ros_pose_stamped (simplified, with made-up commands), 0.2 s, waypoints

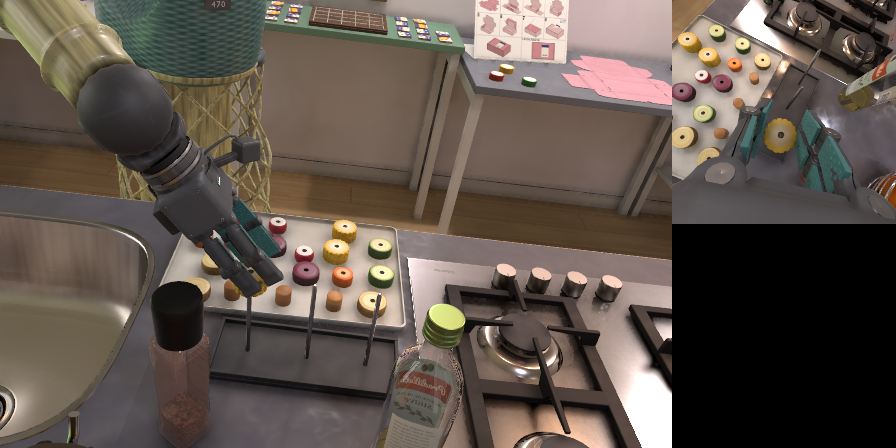R 981 -210 160, 19 54 -82, 94 -34 0, 42. Base. Camera 1476 -419 592, -70 44 -56, 46 88 11
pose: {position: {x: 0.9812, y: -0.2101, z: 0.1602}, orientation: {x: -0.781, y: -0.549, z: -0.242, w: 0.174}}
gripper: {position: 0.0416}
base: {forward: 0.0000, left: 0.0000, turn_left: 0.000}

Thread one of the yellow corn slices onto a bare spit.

pose: {position: {x: 0.9802, y: -0.2105, z: 0.1202}, orientation: {x: -0.781, y: -0.549, z: -0.242, w: 0.174}}
gripper: {position: 0.0404}
base: {forward: -0.0002, left: 0.0000, turn_left: 0.000}
